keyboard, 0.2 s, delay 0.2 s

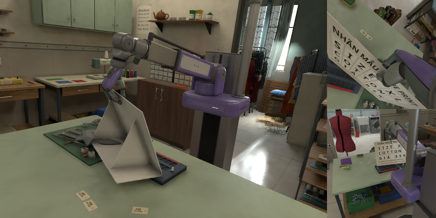R -157 231 892, 32 88 34, -70 46 -54, 0, tips 16 40 122, 22 53 120, 3 51 123, -12 51 118, -27 53 107. Base. Camera 518, 2 27 96, 100 -8 0

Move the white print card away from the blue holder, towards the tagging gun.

> d9 r6 w6 k2 j2
